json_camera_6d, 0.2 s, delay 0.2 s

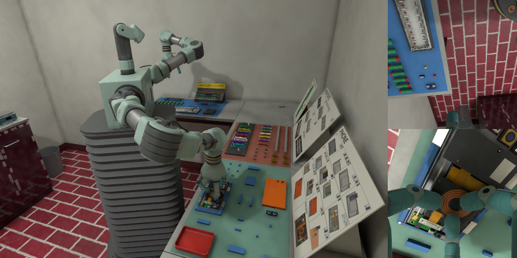R 76 252 931, 4 91 42, 94 12 -33, 22, tips 0 -21 132, 16 9 132, -15 9 132. L -171 -383 1646, 6 91 42, 4 41 -91, 142, tips 0 82 147, 71 -41 147, -71 -41 147. Base. Camera 1450, -6 -91 -42
{"right": {"position": [0.076, 0.252, 0.931], "rotation": [0.350, -0.408, 0.843, 0.936, 0.117, -0.332], "gripper": 0.022, "thumb": [0.000, -0.021, 0.132], "index": [0.016, 0.009, 0.132], "middle": [-0.015, 0.009, 0.132]}, "left": {"position": [-0.171, -0.383, 1.646], "rotation": [0.997, -0.072, 0.016, 0.044, 0.413, -0.910], "gripper": 0.142, "thumb": [0.000, 0.082, 0.147], "index": [0.071, -0.041, 0.147], "middle": [-0.071, -0.041, 0.147]}, "base": [0.000, 0.000, 0.000]}

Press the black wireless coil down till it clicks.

{"right": {"position": [0.077, 0.255, 0.932], "rotation": [0.348, -0.412, 0.842, 0.935, 0.092, -0.342], "gripper": 0.022, "thumb": [0.000, -0.019, 0.132], "index": [0.016, 0.010, 0.132], "middle": [-0.017, 0.009, 0.133]}, "left": {"position": [-0.170, -0.383, 1.646], "rotation": [0.997, -0.073, 0.016, 0.044, 0.414, -0.909], "gripper": 0.142, "thumb": [0.000, 0.082, 0.147], "index": [0.071, -0.041, 0.147], "middle": [-0.071, -0.041, 0.147]}, "base": [0.000, 0.000, 0.000]}
